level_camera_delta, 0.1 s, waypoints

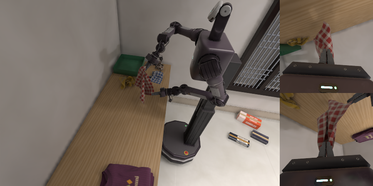R 61 719 1018, -57 77 -29, 56 10 -83, 3. L 143 944 939, -91 38 18, -33 -38 -86, 2. Base. Camera 1145, 2 70 71, 100 -2 0

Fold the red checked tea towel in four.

R502502511509496503497 L504483481478496504498 B500499500
